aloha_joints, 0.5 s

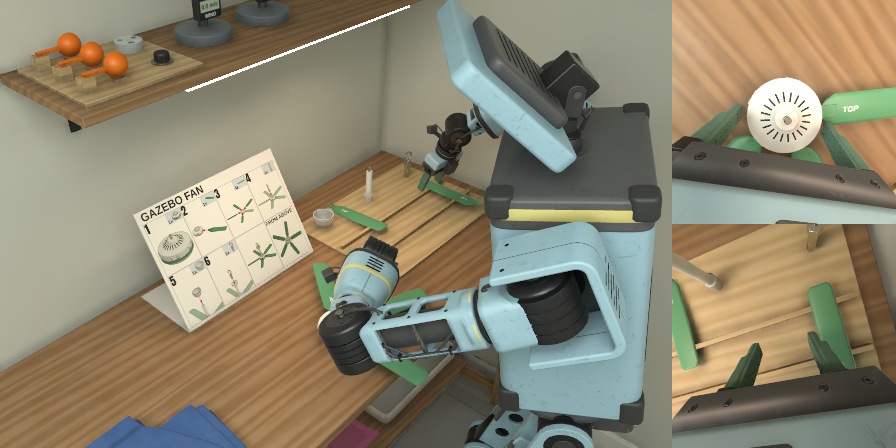R joints 41 97 -67 99 -107 36 46, 333 -634 86, 32 -16 -93, -49 -87 -2, 64. L joints 72 5 -95 90 -138 87 101, 411 -38 36, 33 7 -94, 20 -98 -1, 110. Torso joints 505. Base. Camera 81 1058 1098, 25 -79 -57, -95 -31 0
[1.253, 0.081, -1.662, 1.566, -2.414, 1.518, 1.767, 1.00, 0.713, 1.693, -1.166, 1.730, -1.863, 0.632, 0.797, 0.58, 0.505, 0.000, 0.000, 0.000]

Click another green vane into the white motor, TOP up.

[1.254, 0.081, -1.662, 1.567, -2.414, 1.517, 1.765, 1.00, 0.781, 1.721, -1.287, 1.508, -1.460, 0.552, 0.229, 0.58, 0.505, 0.000, 0.000, 0.000]
